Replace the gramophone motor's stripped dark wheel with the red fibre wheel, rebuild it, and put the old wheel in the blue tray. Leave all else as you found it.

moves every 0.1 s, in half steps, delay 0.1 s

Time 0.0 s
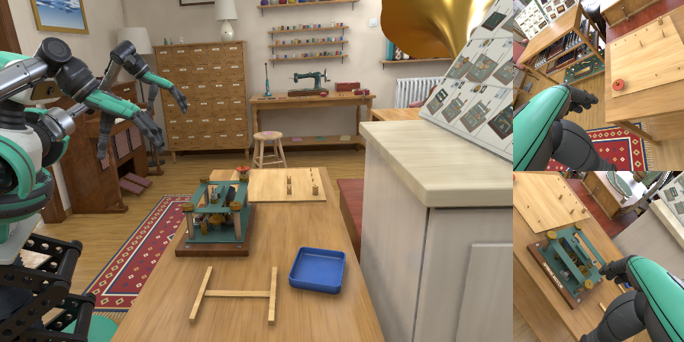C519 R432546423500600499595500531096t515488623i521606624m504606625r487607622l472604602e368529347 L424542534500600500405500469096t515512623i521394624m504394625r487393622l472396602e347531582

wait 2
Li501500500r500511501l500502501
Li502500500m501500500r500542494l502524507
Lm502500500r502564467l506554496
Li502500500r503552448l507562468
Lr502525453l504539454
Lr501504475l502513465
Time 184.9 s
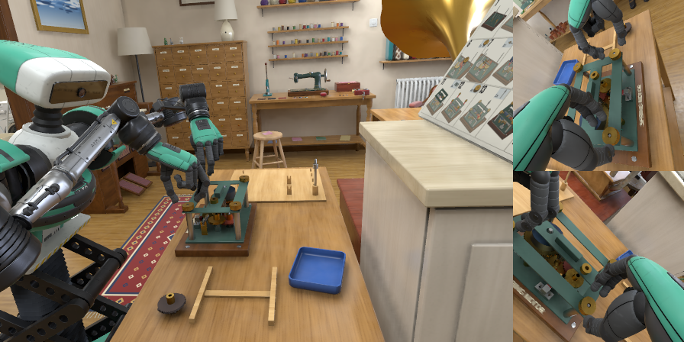C519 R457572421500600498599501513033t514523625i524571625m506572625r490539565l478539559e411553342 L464569468500600501456499590033t515478624i524430625m506429625r490460565l479461559e421546562

R498484456501496502500r500501501 L557470515500478500500
R500502441500496500500r500501501 L576482521500474500500
R501522424500494500500r500500501 L592492525500472500500
R499530412500494500500 L599496527499470498500
R498534404500494500500 L602498528499468498500
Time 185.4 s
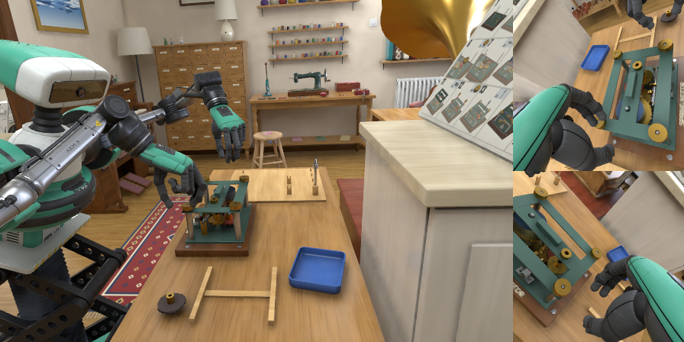C519 R457576403499600499598501518033t514523625i524571625m506572625r490540566l478539559e395555332 L486565474499600500436500577033t515478624i524430625m506429625r490460566l479461559e424545558

R498534404500494500500 L604498529501468497500e522488472
R498536404500494500500 L604498529502468499500
R500536403500494500500 L604496529499468498500
R499534408500494500500 L604496529499468498500
R499534418500494500500 L606496529501468497500
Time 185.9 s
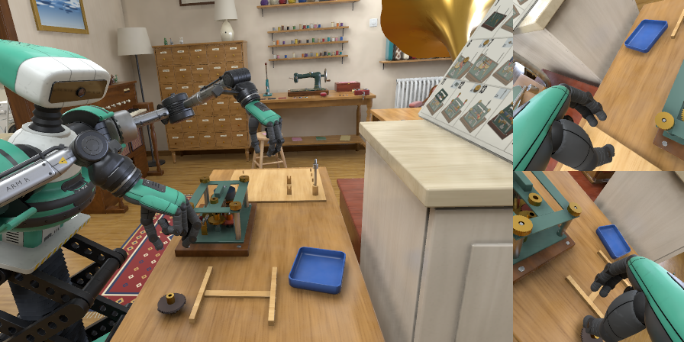C519 R456585379498600499597502524033t514523625i524571625m506572625r490540566l478539559e369553325 L512565482498600499417499556033t515478624i524430625m506429625r490460566l479461559e431543548

R498536435498496501500 L606496529501468497500e531484441
R500536454498496501500 L604498529501468497500e531484433
R500530475 L597500527501470496500e532486429
R501522489 L585502523501474496500
R497514499 L565514519501478497500
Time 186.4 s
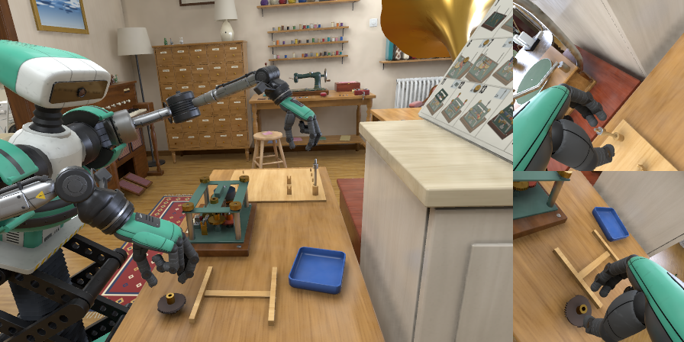C519 R456592371498600498597503526033t514523625i524571625m506572625r490540566l478539559e360551325 L535565488499600499407499535033t515478624i524430625m506429625r490460566l479461559e439540531

L546526512501482497500
L528530508501486497500
L512526505501490497500
hold
L500504500
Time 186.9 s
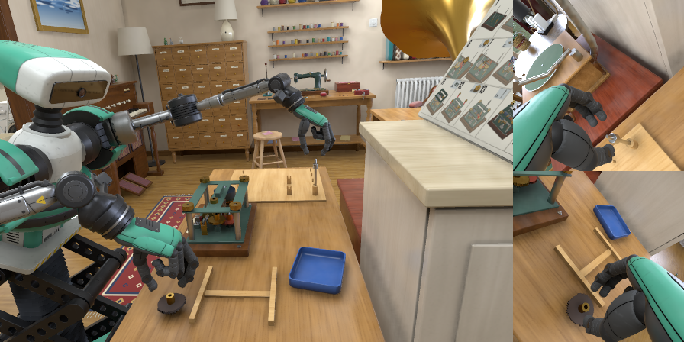C519 R456593371498600498597503526033t514523625i524571625m506572625r490540566l478539559e360551325 L541571490500600500403500525033t515478624i524430625m506429625r490460566l479461559e441542525

hold
R500500500
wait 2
R500504500t501504500i500496500m501496500 L501502502t500498499i500499500
R500512500 L501508504t500492499i499502500m500503500r500500499l500500499
R500520500503498501500t500501500i500499500m500499500 L501518504t500498500i500501500m500501500r500500501l500500501
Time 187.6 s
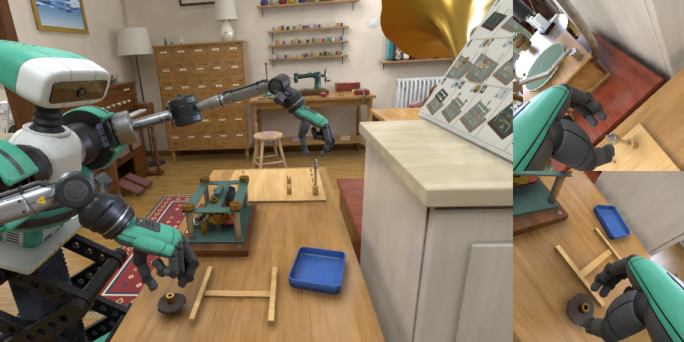C519 R456594371498600498597503526030t515524625i524569625m506570625r490540566l478539559e360551325 L541572490500600500403500525032t516477624i524429625m506429625r490460566l479461559e441542525

R500526500t501508498i500498499m500498499r500500499 L501526504t500495500i499502500m500502500r500501500l501500500
R500526500t500501500i500499500m500499500r499500500 L501530502498498501500t501487497i499507499m500507498r500500498l500500498
R500522500t501509498i500496499m500496499r500500499l500500499 L500530500t500502500i500501500m501500500r500500501l501500500
R500516500t501515496i499492499m500493498r500500497l501501498 L498526501r500500501l500500501
R500510500t500497501i500500501m500500501r500500501l501500500 L498522501t499509502
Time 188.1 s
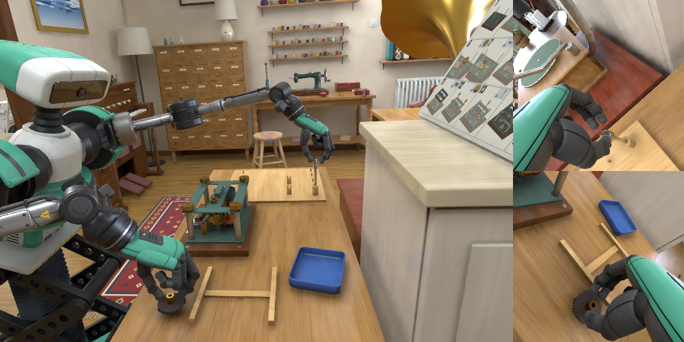C519 R456600371497600499596503527019t516531623i524566625m506566624r490540565l478539559e360552325 L542578491499600499403499524020t516468623i523434625m506434624r490460565l479461559e441546528

Rr500500501 L500516500i500498501
R498502501 L500510500
Ri500502500l500500501
hold
hold
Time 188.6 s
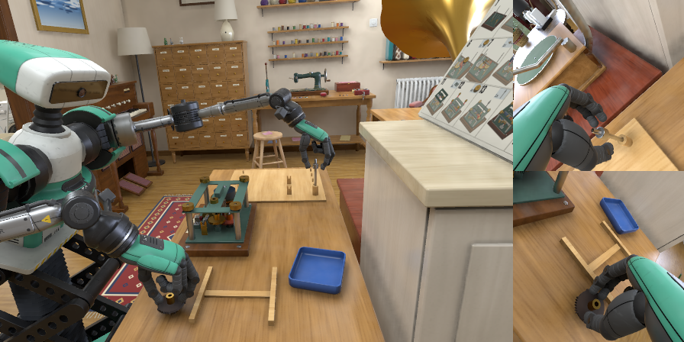C519 R456601371497600499596503527025t515527625i523567625m506567626r490540566l479539560e360552325 L542582491499600499403500524029t515475625i523431626m507431625r490460566l479461560e441547528

Rt500507500i500495500m500494500 Lt500494500i500506500m500504501
hold
Rt500507500i500495500m500494500 Lt500494500i500506500m500505500
Rt500506500i500494500m500494500 Lt500495500i500506500m500506500
Rt500506500i500494500m500494500 Lt500495500i500506500m500506500
Rt500506500i500494500m500494500 Lt500495500i500506500m500505500
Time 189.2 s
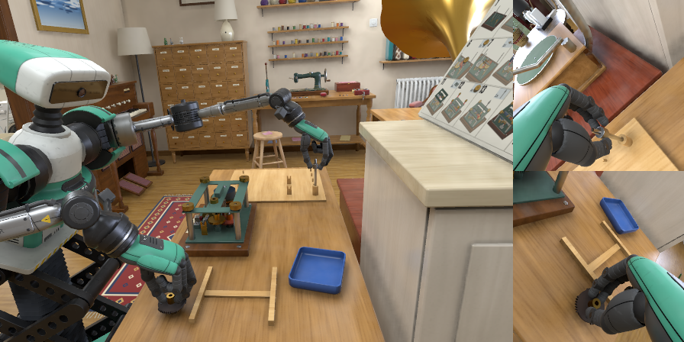C519 R456601371497600499596503527008t515535625i524559626m507558626r490540566l479539560e359552325 L542582491499600499403500524013t515467625i524440626m507439626r490460566l479461560e441547528

Rt500501499i500494500m500499499 Lt500495500i500507500m500506500
Ri500494500 Lt500497499i500503499m499502499
Rt500511497i499497499m499495498l500500499 Lt501490497i499505498m499505498r500500498l500500498
Rt501518495i499496497m499492497r500500497l500500498 Lt502483494i498506497m499507496r500500497
Rt501519495m499492497l501500497 L500500500t502481493i498508497m500508496l501500497
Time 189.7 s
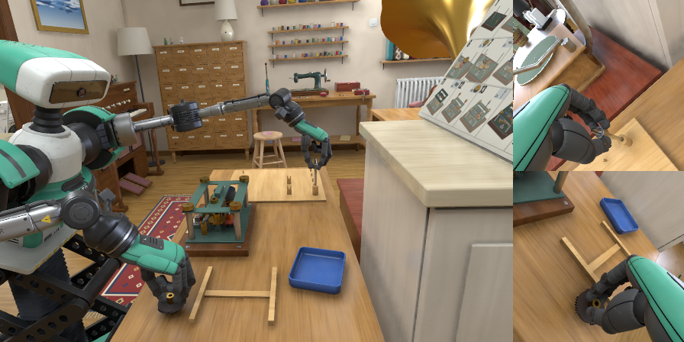C519 R456601371497600499596503527004t515537625i524555626m506557626r490540565l479539559e360552325 L542582491499600499403500524008t515465625i524443626m506441626r490460565l479461559e441547528

Rt501516495i499494497r500500497 Li498509497m500509496r500500497l501499497
Rm500491496r500500497l501501497 Lr500500497
Rr500500497 Lt501483494r500500497l500500498
Lr500500497l500500498
Rr500500497l500500498
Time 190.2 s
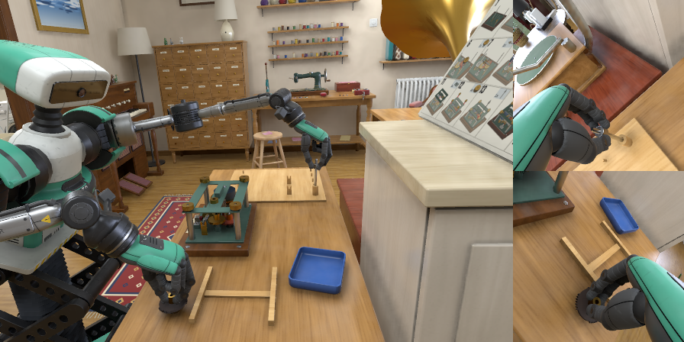C519 R456601371497600499596503527003t516538625i525556625m506557626r490540560l479540555e359552325 L542582491499600499403500524007t516464624i524443626m506441625r490460560l479460555e441547528

Lr500499497l500499498
R500496500 L500496500
R500488500i498493497r500501498l500501498 L500488500l500499498
R501474502 L498472501r499499498l500499498
R503460501 L498456501
R512452505r499501499l500501499 L495440497500502500500
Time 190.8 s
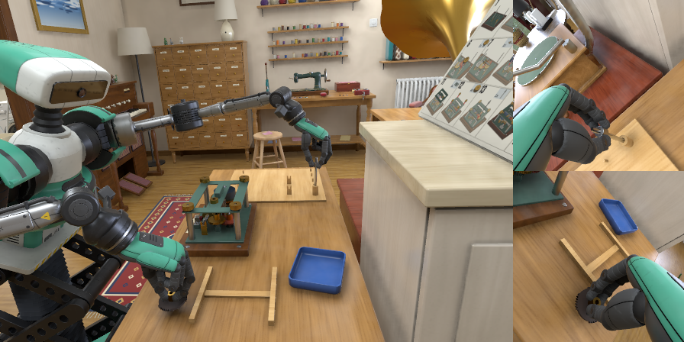C519 R457596371497600499596503527003t516538625i525556625m506557626r490541557l479541552e360552325 L542577491499600499403500524007t516464624i524443626m507441626r490459557l478459551e441545527

R526450508 L486432490502504499500r500498499e497464490
R547460514 L474434477502506499500e489466506
R568476522r500502499 L455446464500506500500e488474523
R587488528e604524515 L438460451501506502500e485482532
R598492531t501515495i498493498e609520524 L424468441501508502500e484482535
